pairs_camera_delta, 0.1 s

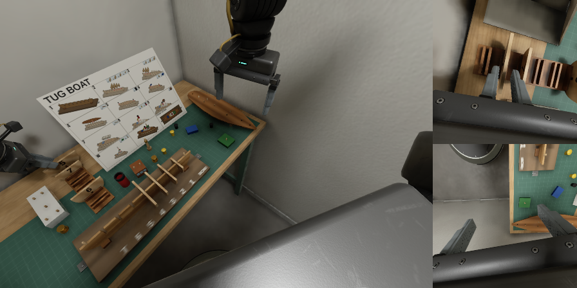R 62 -104 437, 1 61 79, -88 -37 29, 110. L -565 64 616, 26 28 93, 80 47 -36, 22. Base. Camera 598, 0 -61 -79

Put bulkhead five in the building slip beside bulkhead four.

R: position x=+0 y=+0 z=+0 | L: position x=+0 y=+9 z=+12 | base forward=+0 left=+0 turn_left=+0.0
